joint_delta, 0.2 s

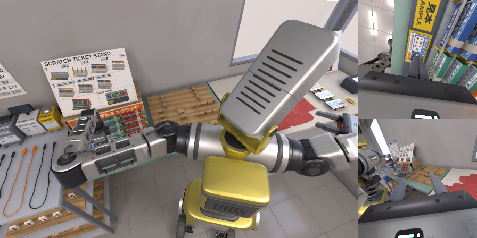R joints -10 130 -52 107 39 96 31, 291 -355 295, 30 95 0, 95 -30 0, 60. L joints 80 132 -96 110 92 -76 -81, 120 581 110, 0 0 -100, 86 52 0, 1. Torso joints 457. Base. Camera -286 97 852, 64 16 -75, 20 -98 -3

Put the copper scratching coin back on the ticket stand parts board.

R499499501499500500500500 L496499501535490508538499
